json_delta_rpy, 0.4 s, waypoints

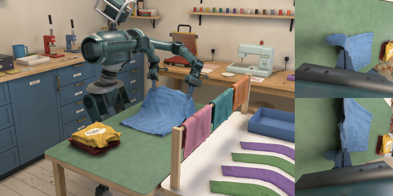R 321 45 923, 30 -49 -82, 29 -77 57, 3. L 577 54 922, 2 -49 -87, -36 -81 45, 2. Base. Camera 1333 -1582 1534, -52 79 -33, 84 55 0

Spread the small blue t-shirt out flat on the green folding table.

{"right": {"position": {"x": 0.3, "y": 0.6, "z": -1.1}, "rotation": {"roll": 0.7, "pitch": 0.3, "yaw": 0.1}, "grip": 0.00}, "left": {"position": {"x": 0.2, "y": 1.2, "z": -1.5}, "rotation": {"roll": 0.3, "pitch": 0.0, "yaw": 0.0}, "grip": 0.00}, "base": {"forward": 0.1, "left": 0.1, "turn_left": 0.0}}
